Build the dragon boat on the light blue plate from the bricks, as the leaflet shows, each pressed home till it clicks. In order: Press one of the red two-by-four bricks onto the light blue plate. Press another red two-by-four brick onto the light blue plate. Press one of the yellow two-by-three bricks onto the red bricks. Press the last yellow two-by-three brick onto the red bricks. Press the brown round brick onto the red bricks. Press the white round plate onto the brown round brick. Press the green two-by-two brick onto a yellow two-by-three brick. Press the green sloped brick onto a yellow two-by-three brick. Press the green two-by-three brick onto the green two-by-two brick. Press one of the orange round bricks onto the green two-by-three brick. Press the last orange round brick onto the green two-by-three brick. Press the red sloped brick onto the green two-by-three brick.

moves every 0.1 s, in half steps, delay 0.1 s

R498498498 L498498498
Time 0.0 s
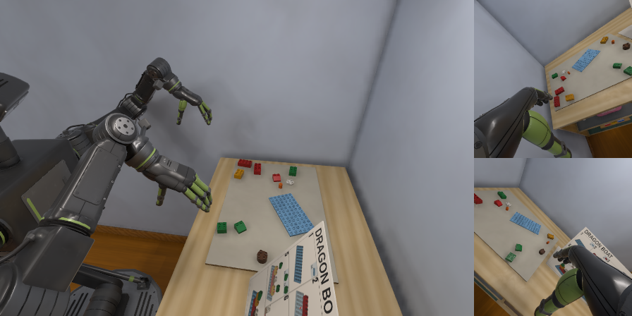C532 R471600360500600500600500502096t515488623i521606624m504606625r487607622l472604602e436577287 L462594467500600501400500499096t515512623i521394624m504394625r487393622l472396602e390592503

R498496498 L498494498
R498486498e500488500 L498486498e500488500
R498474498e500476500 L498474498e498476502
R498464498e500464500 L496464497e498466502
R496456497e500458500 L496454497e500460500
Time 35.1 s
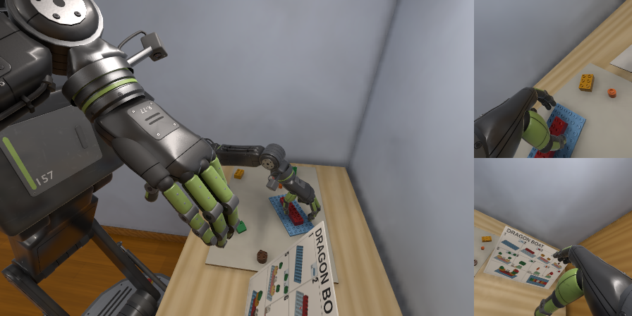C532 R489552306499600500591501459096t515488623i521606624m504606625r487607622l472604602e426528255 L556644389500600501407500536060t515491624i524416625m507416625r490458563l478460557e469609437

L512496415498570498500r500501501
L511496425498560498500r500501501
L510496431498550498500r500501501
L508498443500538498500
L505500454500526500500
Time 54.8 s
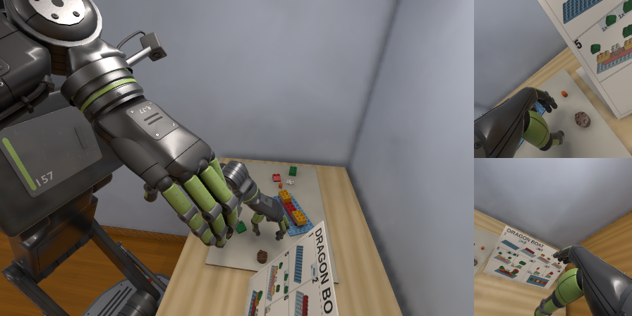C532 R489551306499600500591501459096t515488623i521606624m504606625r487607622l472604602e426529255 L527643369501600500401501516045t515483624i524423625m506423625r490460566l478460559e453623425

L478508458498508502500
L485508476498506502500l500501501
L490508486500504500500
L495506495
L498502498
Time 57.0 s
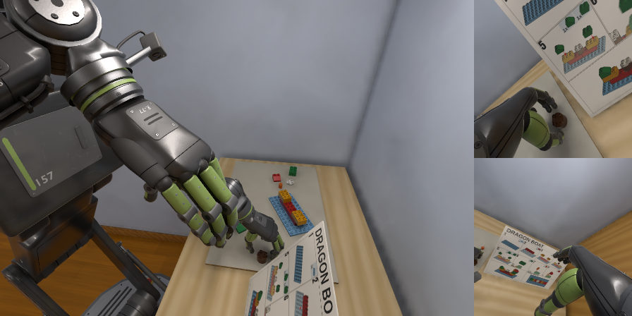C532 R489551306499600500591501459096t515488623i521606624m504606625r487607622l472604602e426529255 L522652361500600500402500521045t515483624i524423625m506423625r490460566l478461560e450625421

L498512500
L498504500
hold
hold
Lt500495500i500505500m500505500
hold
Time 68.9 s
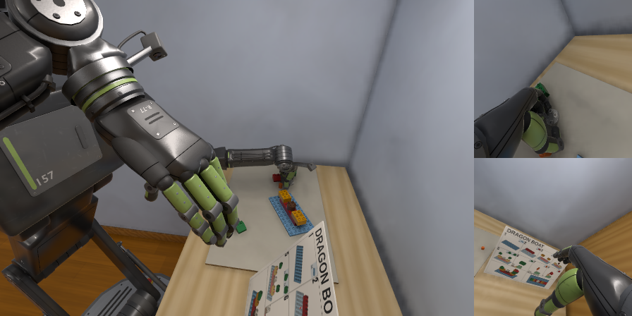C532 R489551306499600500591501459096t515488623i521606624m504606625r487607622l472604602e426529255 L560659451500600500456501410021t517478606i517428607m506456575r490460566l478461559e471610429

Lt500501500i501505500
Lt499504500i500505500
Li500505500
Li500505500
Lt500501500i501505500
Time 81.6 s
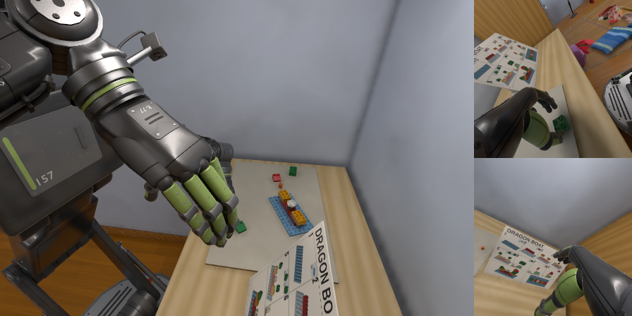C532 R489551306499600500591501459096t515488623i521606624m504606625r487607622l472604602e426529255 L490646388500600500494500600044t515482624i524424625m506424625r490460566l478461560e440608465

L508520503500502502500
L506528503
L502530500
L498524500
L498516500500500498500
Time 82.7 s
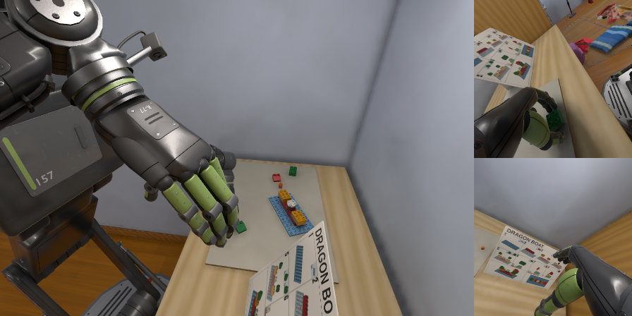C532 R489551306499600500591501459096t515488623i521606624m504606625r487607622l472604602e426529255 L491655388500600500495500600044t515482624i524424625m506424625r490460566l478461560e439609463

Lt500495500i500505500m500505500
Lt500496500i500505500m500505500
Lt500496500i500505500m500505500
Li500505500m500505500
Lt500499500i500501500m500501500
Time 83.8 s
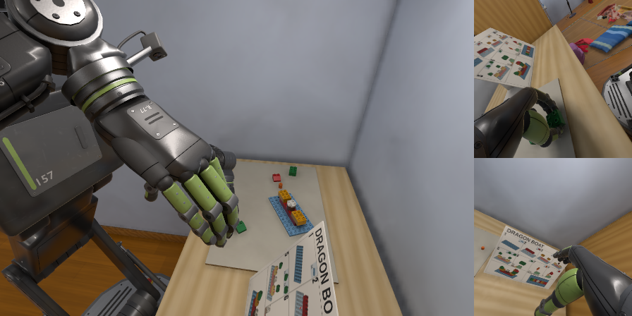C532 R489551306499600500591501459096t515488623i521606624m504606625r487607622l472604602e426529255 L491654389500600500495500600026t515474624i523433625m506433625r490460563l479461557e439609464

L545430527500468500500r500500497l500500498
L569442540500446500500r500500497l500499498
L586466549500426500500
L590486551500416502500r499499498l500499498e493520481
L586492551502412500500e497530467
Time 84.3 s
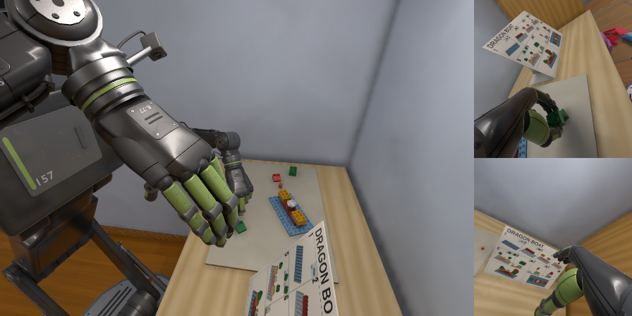C532 R489551306499600500591501459096t515488623i521606624m504606625r487607622l472604602e426529255 L505640396500600500459500591026t515474624i524433625m507433625r491460559l479460553e440607465

L582494546502412500500e506532458
L582494546502410498500r500499499l500499499e517532450
L580494546502414498500e528530444
L578492544502420500500
L575494541502426500500r500499499l500500499
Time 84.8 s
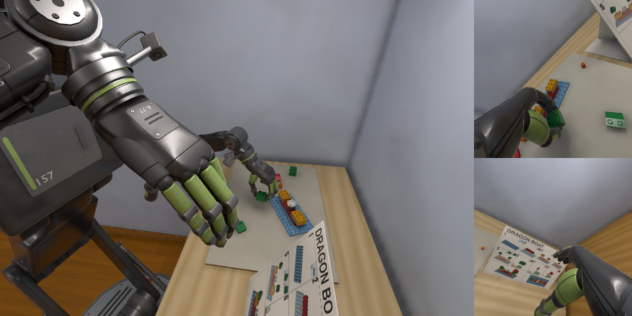C532 R489551306499600500591500459096t515488623i521606624m504606625r487607622l472604602e426529255 L528638410500600499405500532026t515474624i524433625m507433625r490459557l478458552e443615454

L569496538502436498500
L558498533502452498500
L547500527502464500500
L532506517502478500500
L515510508502490498500
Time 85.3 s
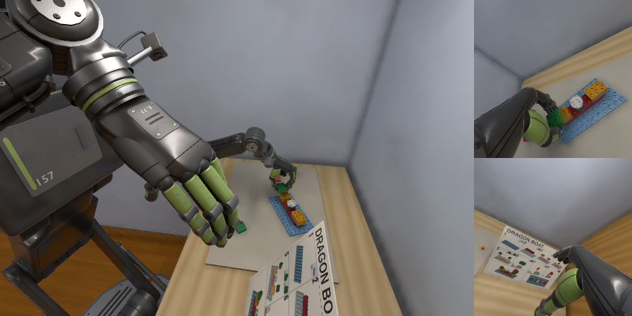C532 R489551306499600500591501459096t515488623i521606624m504606625r487607622l472604602e426529255 L546638420500600499402500479026t515474624i524433625m507433625r490458556l478458551e455616442

L506510503502496498500
L500506500
hold
L498498500
hold
hold
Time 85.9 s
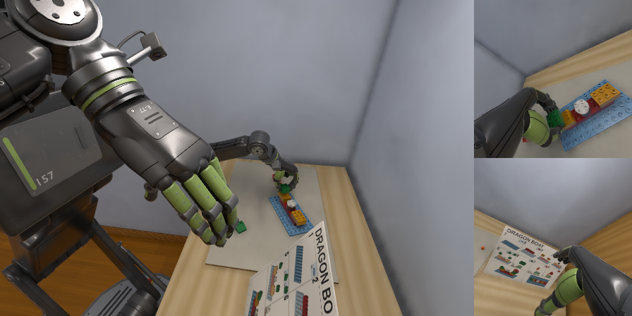C532 R489551306499600500591500459096t515488623i521606624m504606625r487607622l472604602e426529255 L549640422500600500403500474026t515474624i524433625m507433625r490458556l478458551e457616440

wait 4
L498500500
L498504500498500500500
L498504500
L498504500
L498504500
L496506499
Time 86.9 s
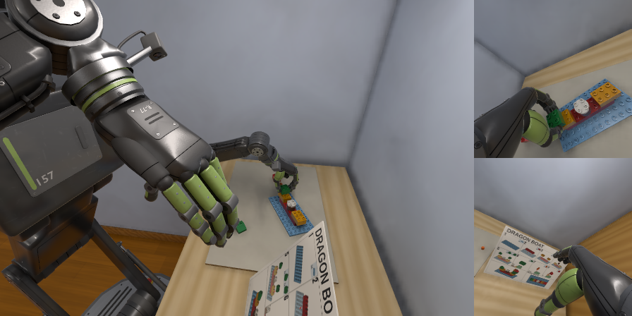C532 R489551306499600500591501459096t515488623i521606624m504606625r487607622l472604602e426529255 L549642422500600500403500474026t515474624i524433625m507433625r490458556l478458551e456617440

L496512497
L494518497
L494522499
L494524499
L492522497
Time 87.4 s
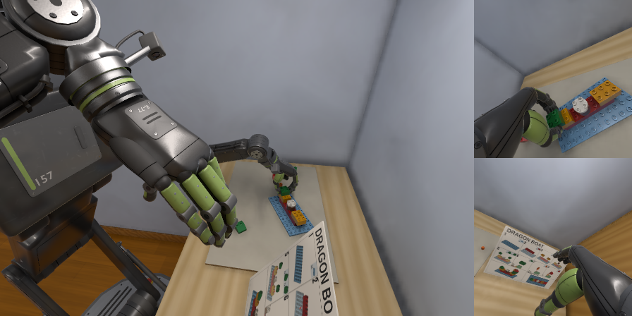C532 R489551306500600500591500459096t515488623i521606624m504606625r487607622l472604602e426529255 L549644422501600500403501474026t515474624i524433625m507433625r490458556l478458551e455617440

hold
hold
hold
L494510499t501484496i499508498m499508498
L496500499t500499500i500501500m500501500
L498496500t500502500i500498500m500498500
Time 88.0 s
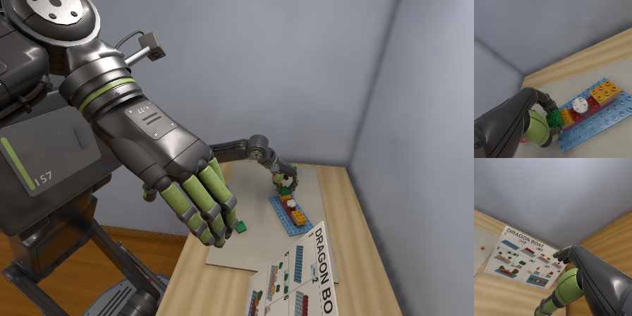C532 R489551306500600500591500459096t515488623i521606624m504606625r487607622l472604602e426529255 L549644422501600500403501474026t515474624i524433625m507433625r490458556l478458551e455617440

L496492497t500504500i500496500m500496500
L494470497t500508500i500491500m500491500r500501502l500501501
L492450497500502500500m500492500r500503503l501503503
L480442487500518500500t500504500i500496500m500496500r500501506l501502505
L465450475500540500500r500500504
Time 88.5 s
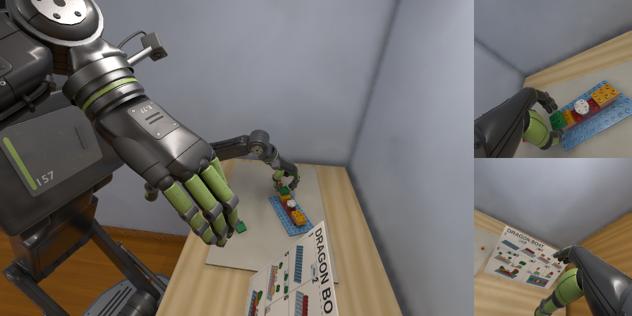C532 R489551306499600500591501459096t515488623i521606624m504606625r487607622l472604602e426529255 L548638422500600499403500475043t515482624i524424625m507424625r490459558l478460552e457616441

L456472467500560500500r500500503
L452492467500572500500r500500502l500500502
L454506467500580500500r500500502
L458510470498580500500r500500502l500500502
L462512472498582500500r500500502
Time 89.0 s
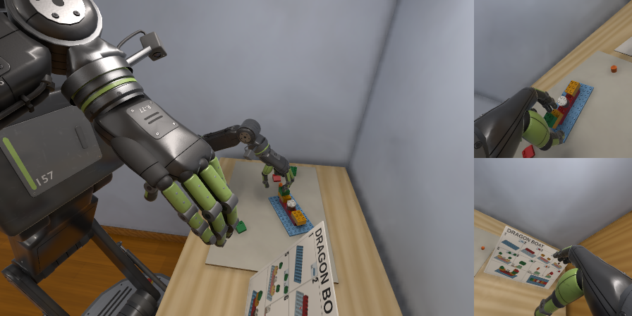C532 R489551306499600500591500459096t515488623i521606624m504606625r487607622l472604602e426529255 L538633414500600501404499530045t515483624i524424625m507424625r490460563l478461557e452613452

L464510472498580498500r500500502l501500502
L464510472498580500500
L464510472498580500500
L463510474498582500500
L463510474498580500500e532488489
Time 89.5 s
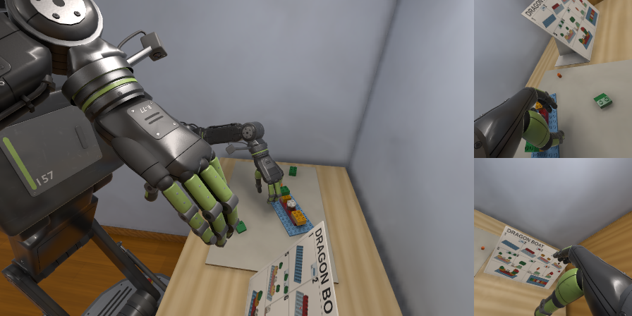C532 R489551306499600500591501459096t515488623i521606624m504606625r487607622l472604602e426529255 L528636406500600501451499587045t515483624i524424625m507424625r490460566l479461559e453606460

L466510473498580500500e537492479
L464510472500580500500e542492476
L462510472500580500500
L462510472498578500500
L462510470500576500500
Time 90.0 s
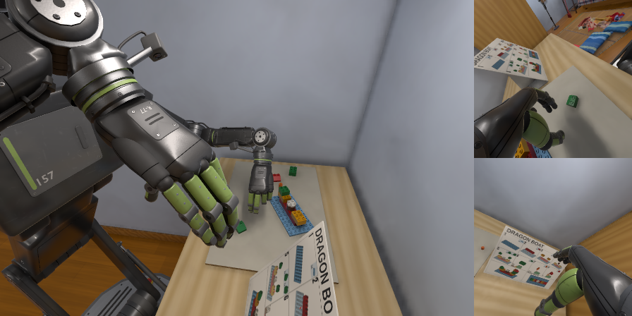C532 R489552306499600500591501459096t515488623i521606624m504606625r487607622l472604602e426529255 L518640399500600501524499597045t515483624i524424625m507424625r490460566l479461559e463604455

L462510470500570500500e537490469
L465510475500560500500e531486480
L467510477500552500500e526484486
L472510482500540500500e524484489
L478508485500530500500e519484493
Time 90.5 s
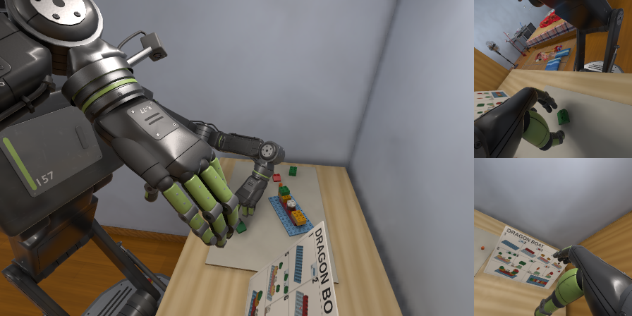C532 R489552306499600500591501459096t515488623i521606624m504606625r487607622l472604602e426529255 L509644392500600501576500565045t515483624i524424625m507424625r490460566l479461559e472601449

L485508490500518500500e513488496
L491508495500508500500e506492499
hold
L498502498
L498500498
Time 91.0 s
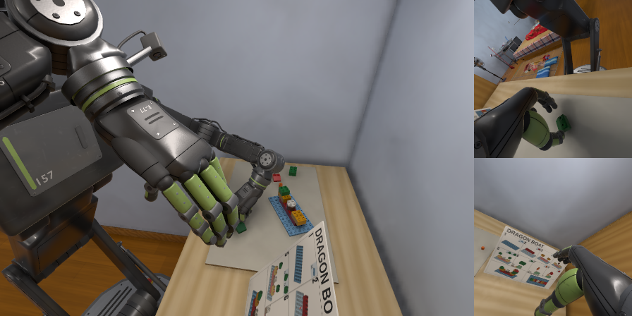C532 R489551306499600500591500459096t515488623i521606624m504606625r487607622l472604602e426528255 L506646390500600501585500552045t515483624i524424625m507424625r490460566l479461559e475598448

hold
hold
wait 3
L500508502498502500500
L502520502
L500528502
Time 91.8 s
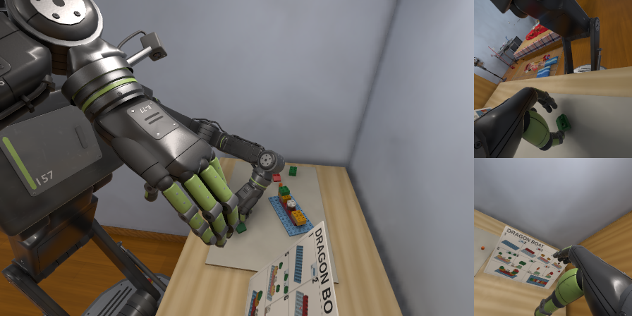C532 R489551306499600500591501459096t515488623i521606624m504606625r487607622l472604602e426528255 L506647390500600500585500552045t515483624i524424625m507424625r490460566l479461559e475598448

L498528500
L498524500
L498516500
L498506500
L498500500
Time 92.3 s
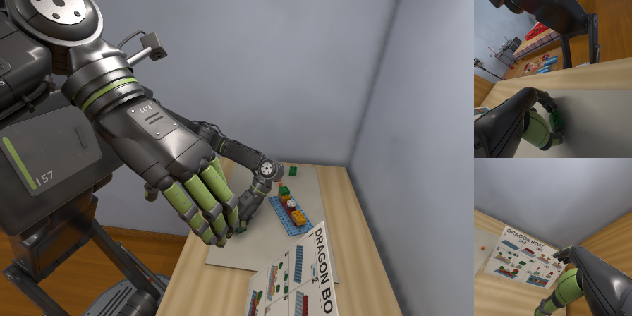C532 R489551306499600500591501459096t515488623i521606624m504606625r487607622l472604602e426528255 L507654390500600500586500552045t515483624i524424625m507424625r490460566l479461559e474600446

hold
hold
Lt500495500i500505500m500505500
hold
Li500505500m500505500
Lt500496500i500505500m500505500
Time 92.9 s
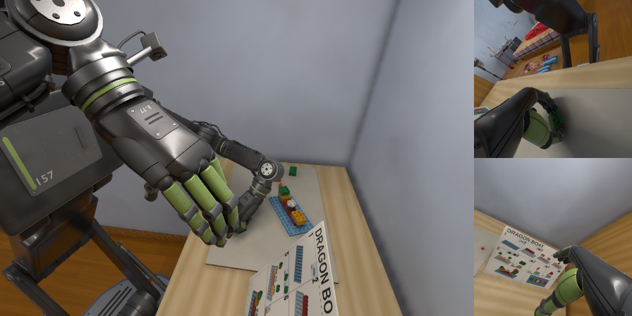C532 R489551306499600500591501459096t515488623i521606624m504606625r487607622l472604602e426528255 L507655390500600500586500552036t515479624i524428625m507428625r490460566l479461559e474600446

Li500505500m500505500
Lt500496500i500505500m500505500
Lt500501500i500505500m500505500
Lt500495499i499502499m500502499
Lt501484496i499506498m499505497r500500498l500500498
Lt502474492i499509497m499509496r500500497
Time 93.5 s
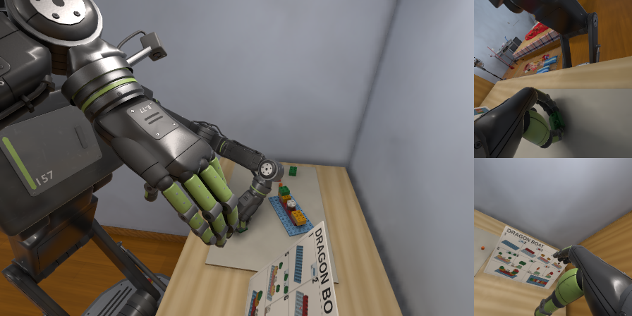C532 R489551306499600500591501459096t515488623i521606624m504606625r487607622l472604602e426528255 L507655390500600500586500552029t515478624i524434626m507434625r490460566l479461559e474600446

L500486498t503474492i499511497m499510496r500500497l501500497
L504466499i498513497m500512496r500500497
L516454500500482498500r500500497l501499497
L536458499500450500500i498513496r500500497
L548468501500426500500r500500497l500500498
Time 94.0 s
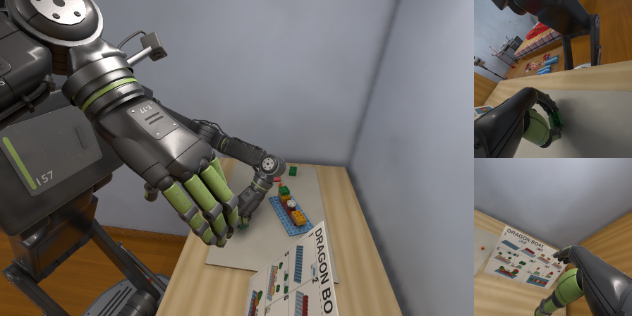C532 R489551306499600500591501459096t515488623i521606624m504606625r487607622l472604602e426528255 L509649390501600500583500556026t515475624i523434626m507434625r490460561l479461555e474599447

L551478499500416500500r500499497l500500498
L548484501500414500500
L546486501500412500500
L544488500500412500500t502475492r499499498l500499499
L544488500500412500500
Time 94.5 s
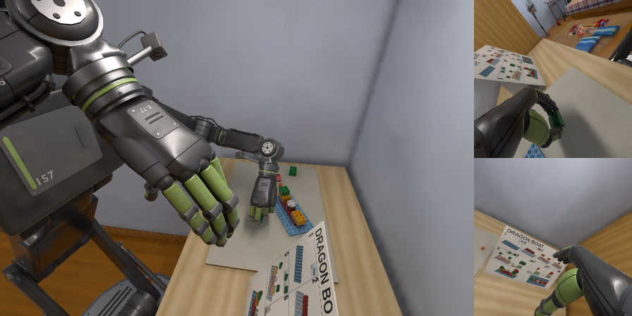C532 R489551306499600500591501459096t515488623i521606624m504606625r487607622l472604602e426528255 L522644390500600500522500598026t515475624i523434625m507434625r491459558l479460553e470598454

L543490498500414498500
L543490498500414498500r500498499l500499499
L540490500500414500500
L541488498500412500500
L543488498502412498500
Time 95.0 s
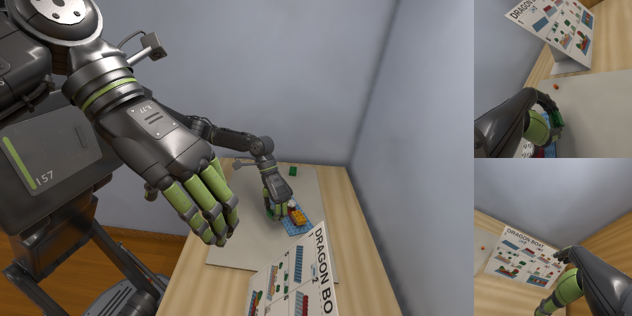C532 R489551306499600500591501459096t515488623i521606624m504606625r487607622l472604602e426528255 L534641390499600500444500583026t515475624i523434625m507434625r490457556l478458551e465600458

L545490498502412498500
L545490498502416500500
L545488496502420500500
L543490498502428498500
L539492498502438498500
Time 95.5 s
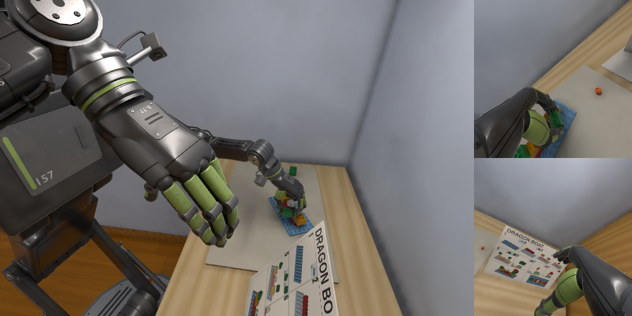C532 R489551306499600500591501459096t515488623i521606624m504606625r487607622l472604602e426528255 L547639390499600499402500518026t515475624i523434625m507434625r490457556l478458551e467607444

L535496497502448500500
L529500498502460500500
L518504499502476500500
L508506499502490500500
L502506500
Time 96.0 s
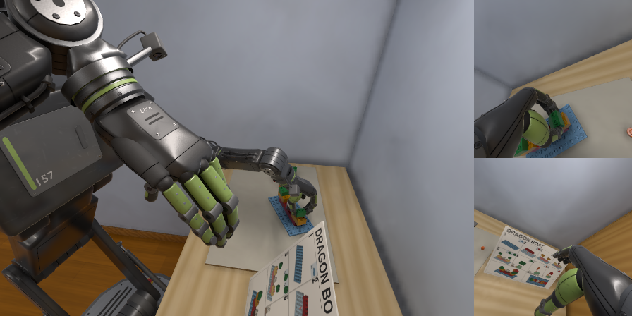C532 R489552306499600500591501459096t515488623i521606624m504606625r487607622l472604602e426528255 L556639390500600500403500475026t515475624i523434625m507434625r490457556l478458551e473609430

L498504500
L498502500500500498500
hold
hold
hold
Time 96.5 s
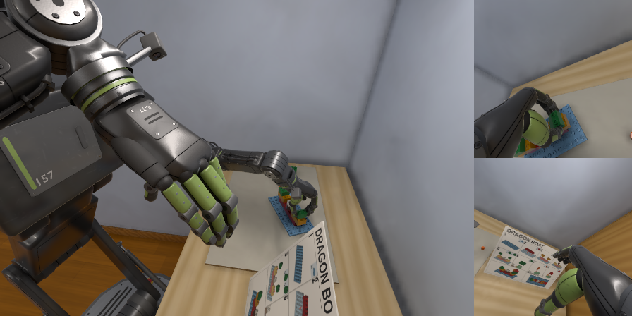C532 R489551306499600500591500459096t515488623i521606624m504606625r487607622l472604602e426528255 L557640390500600500403500474026t515475624i523434625m507434625r490457556l478458551e473609429

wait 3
L498500500
L500504500500500502500
L500506500
L500504498
L498504500
L498506500
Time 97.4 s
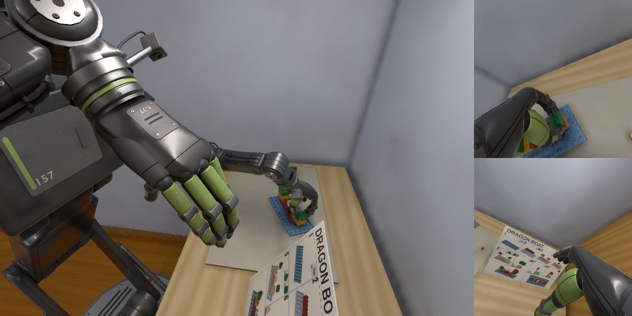C532 R489551306499600500591501459096t515488623i521606624m504606625r487607622l472604602e426528255 L557642390499600500403499474026t515475624i523434625m507434625r490457556l478458551e473609429

L495512503
L495520505
L493524507
L493530507
L493530507
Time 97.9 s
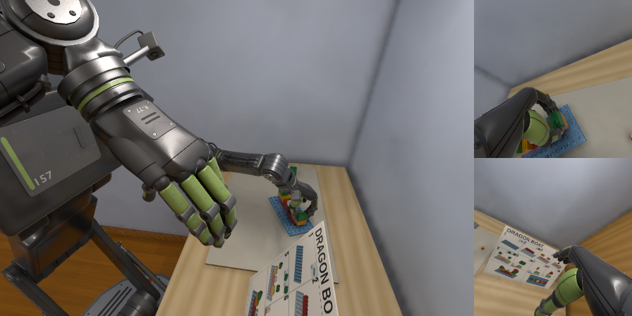C532 R488551306500600500591500459096t515488623i521606624m504606625r487607622l472604602e426528255 L557643390501600499403501474026t515475624i523435625m507434624r490457556l478458551e472610429

hold
hold
hold
L495506503
L498492500
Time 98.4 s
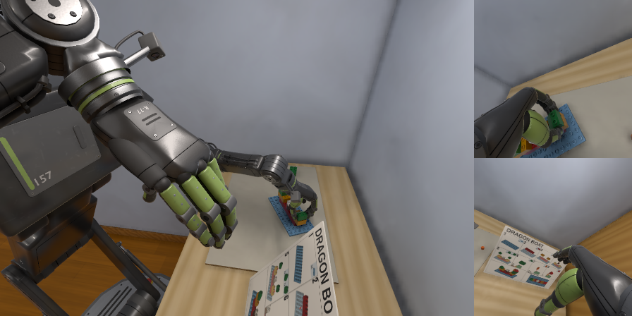C532 R489551306500600500591500459096t515488623i521606624m504606625r487607622l472604602e426529255 L557644390501600499403501474026t515475624i523435625m507434624r490457556l478458551e472610429

L500490500
hold
L496496501
L496500499
L498502500
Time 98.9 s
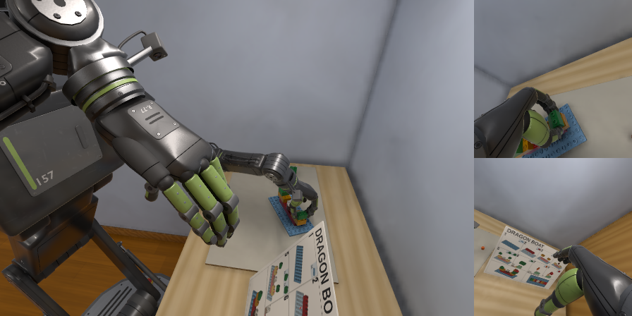C532 R489551306499600500591501459096t515488623i521606624m504606625r487607622l472604602e426528255 L557643391499600500403499474026t515475624i523434625m507434625r490457556l478458551e473609429

L498506500
L498512502
L495518503
L493522505
L493524507
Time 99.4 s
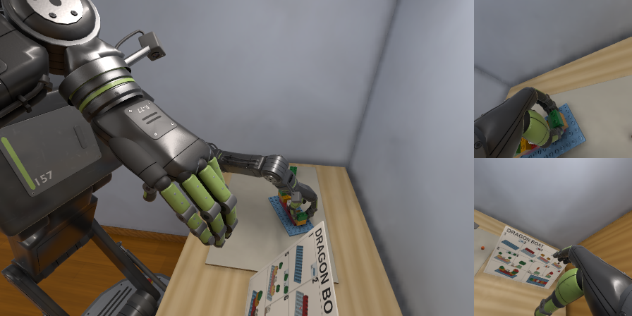C532 R489551306500600500591500459096t515488623i521606624m504606625r487607622l472604602e426528255 L558645391500600500403500474026t515475624i523435625m507434625r490457556l478458551e472610429

L493524507
L493522505502500502500
hold
hold
L496510501t501487497i499506498m499505498
L498500500t500499500i500500501m500501500
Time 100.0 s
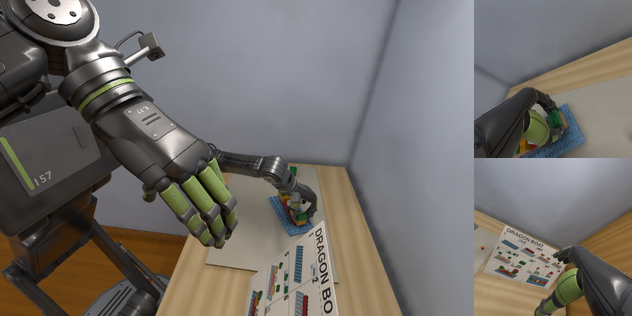C532 R489551306500600500591500459096t515488623i521606624m504606625r487607622l472604602e426529255 L557645391501600500403501474026t515475624i523434625m507434624r490457556l478458551e472610429

L498496500t500502500i500498500m500498500
L496490499t500504500i500496500m500496500
L496470499t500507500i500491500m500491500r500501502l500501501
L497448508500502500500i500492500m500492500r500504504l501503503
L502440539500506500500t500503500r500501505l501502505
